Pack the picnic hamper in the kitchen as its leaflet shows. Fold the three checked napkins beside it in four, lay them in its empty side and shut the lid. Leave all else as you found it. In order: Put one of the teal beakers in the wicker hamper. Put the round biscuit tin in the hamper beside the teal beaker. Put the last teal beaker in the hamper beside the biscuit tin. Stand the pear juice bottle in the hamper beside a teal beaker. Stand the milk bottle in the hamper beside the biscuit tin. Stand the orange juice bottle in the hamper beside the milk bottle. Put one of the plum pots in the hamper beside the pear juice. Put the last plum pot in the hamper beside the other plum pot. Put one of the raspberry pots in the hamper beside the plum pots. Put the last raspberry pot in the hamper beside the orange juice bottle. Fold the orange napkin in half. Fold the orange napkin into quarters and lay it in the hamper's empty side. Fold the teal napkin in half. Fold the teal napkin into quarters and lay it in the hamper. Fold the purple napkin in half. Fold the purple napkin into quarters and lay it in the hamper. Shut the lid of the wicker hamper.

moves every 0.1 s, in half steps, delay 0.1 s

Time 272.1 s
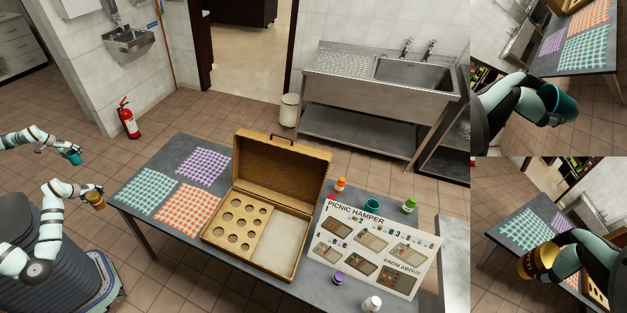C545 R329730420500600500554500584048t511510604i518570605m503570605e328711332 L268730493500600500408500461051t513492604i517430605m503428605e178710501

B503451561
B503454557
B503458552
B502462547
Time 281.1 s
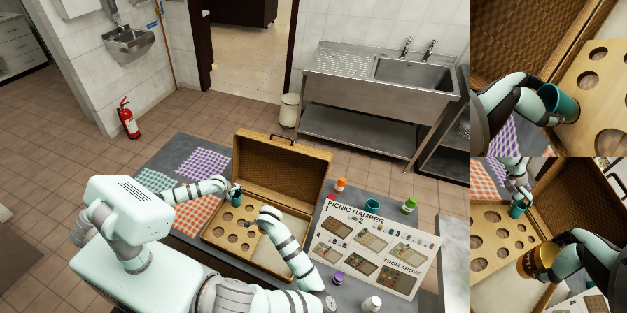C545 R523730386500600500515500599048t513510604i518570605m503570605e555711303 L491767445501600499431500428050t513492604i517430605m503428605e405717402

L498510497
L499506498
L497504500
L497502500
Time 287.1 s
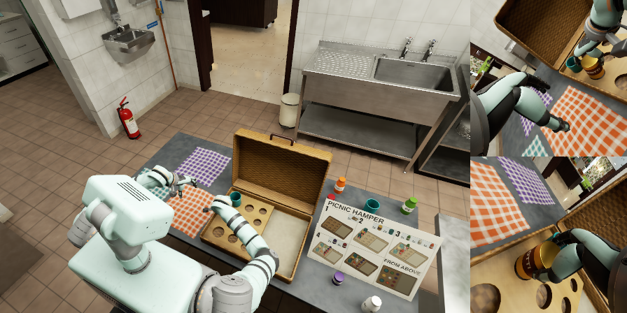C545 R479764424501600501516499599048t513510604i518570605m504570605e520723341 L437730428501600500432500427072t513503604i518418606m504418605e351710401

L500496497
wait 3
R502496496 L502498496
hold
L502496496
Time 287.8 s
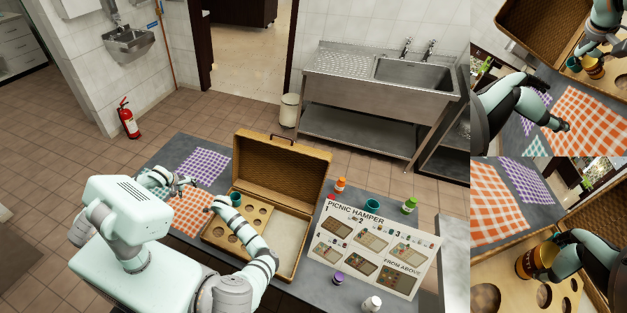C545 R479764424500600501516499599048t513510604i518570605m504570605e520723341 L437730428501600500432500427072t513503604i518418606m504418605e351710401

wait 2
R502500499
R503502498
R503504498
R502506499
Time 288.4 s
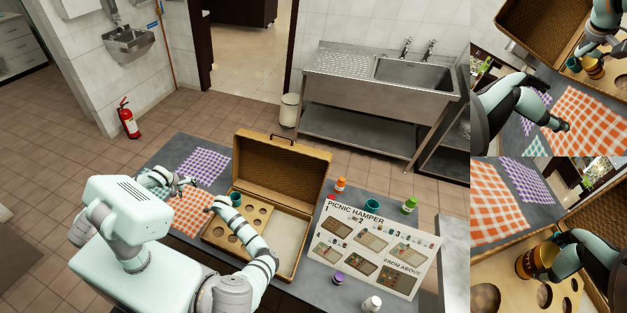C545 R479764424500600501516499599048t513510604i518570605m504570605e520723340 L437730428501600500432500427072t513503604i518418606m504418605e351710401

R500508497
R500508497
R500508497
R500508497
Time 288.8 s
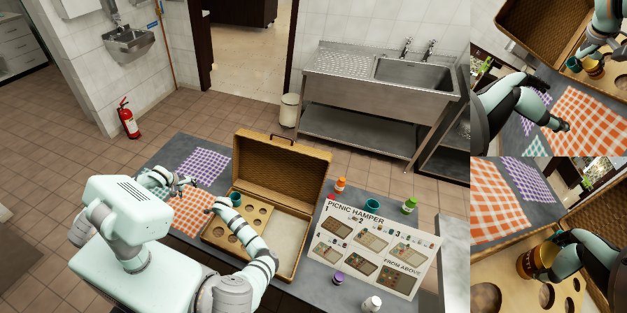C545 R479767424500600501516499599048t513510604i518570605m504570605e520724340 L437730428501600500432500427072t513503604i518418606m504418605e351710401

R500508497
R500506497
R500502497
R502500496
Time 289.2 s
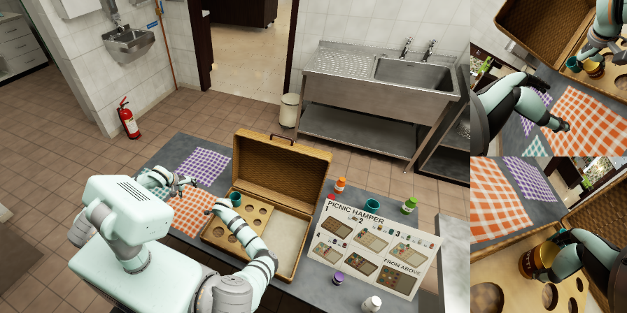C545 R479769424500600501516499599048t513510604i518570605m504570605e519724340 L437730428501600500432500427072t513503604i518418606m504418605e351710401

hold
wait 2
Rt501518498i499487499m500493499
Rt501500500i500499500m500499500
Rt500499500i500501500m500501500
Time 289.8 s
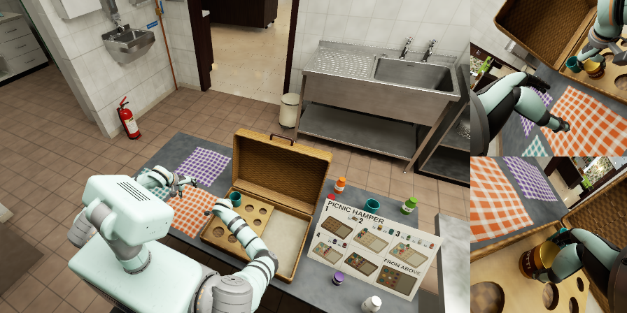C545 R480770424500600501516499599049t513509604i518570605m503570605e519724340 L437730428501600500432500427072t513503604i518418606m504418605e351710401

Rt500499500i500502500m500502500
Rt500499500i500502500m500503500
Rt500499500i500503500m500503500
Rt500491499i500508500m500508500
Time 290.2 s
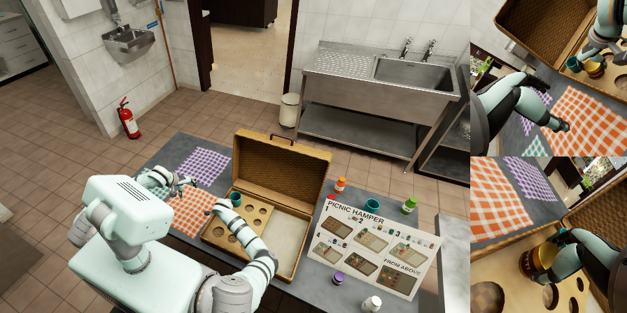C545 R480770424500600501516499599054t513506604i518573605m503572605e519724340 L437730428501600500432500427072t513503604i518418606m504418606e351710401

Rt500492500i500508500m500508500
Rt500494500i500505500m500505500
Ri500500499m500501500
Rt500501500i500499500
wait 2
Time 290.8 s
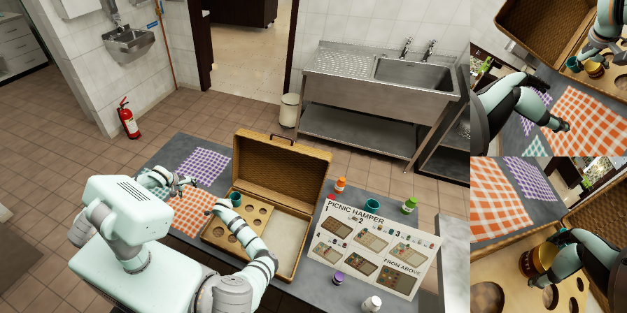C545 R480769424500600501516499599068t513499604i518579605m503579605e519724340 L437730428501600500432500427072t513503604i518418606m504418605e351710401

R500482497
R502464499e509488508
R502446499e511484512
R500434497e507484512
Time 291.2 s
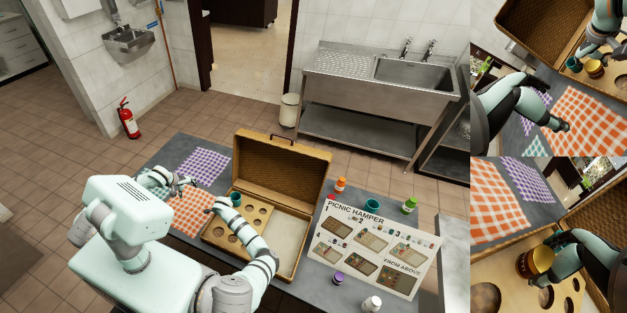C545 R480766424500600501516499599067t513499604i518579605m503579605e520723340 L437730428501600500432500427072t513503604i518418606m504418605e351710401

R502430496e507486512
R507434492e509486508
R517446482e519490498
R531456471e529494485
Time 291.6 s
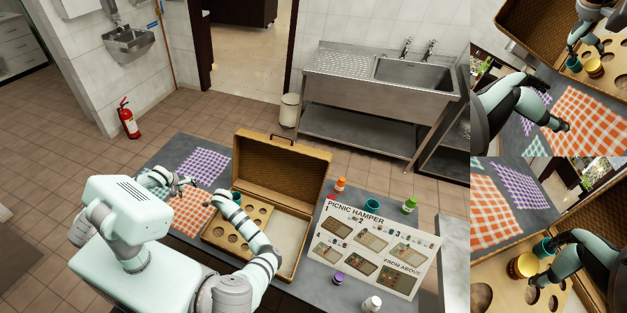C545 R481750423500600501516499599067t513499604i518579605m503579605e522720342 L437730428501600500432500427072t513503604i518418606m504418605e351710401

R542468463
R549474458
R551476454
R551476454
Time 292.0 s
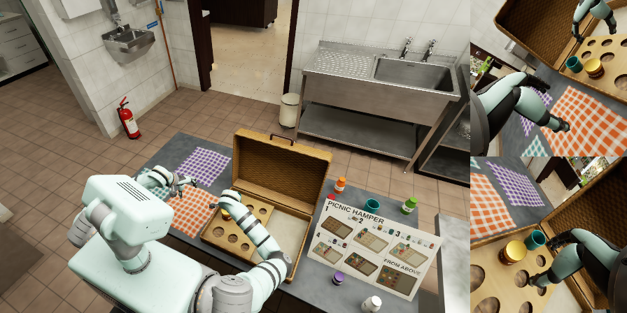C545 R490744415500600501516499599067t513499604i518579605m503579605e530720336 L437730428501600500432500427072t513503604i518418606m504418605e351710400

R551478454497498500500
R551478454
R552478456
R552478456
